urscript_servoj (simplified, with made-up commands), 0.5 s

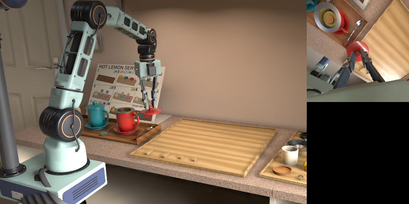R joints 12 21 11 94 -4 67 -54, 517 -32 969, -1 0 -100, 80 -60 0, 21. Torso joints 259. Base. Camera -829 -866 1411, 82 50 -27, 50 -86 -6
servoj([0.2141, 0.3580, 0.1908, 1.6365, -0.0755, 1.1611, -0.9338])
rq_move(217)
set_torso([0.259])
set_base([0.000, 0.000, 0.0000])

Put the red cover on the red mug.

servoj([0.0359, 0.3908, 0.2432, 1.4276, -0.0936, 1.3422, -0.7185])
rq_move(222)
set_base([0.000, 0.000, 0.0001])
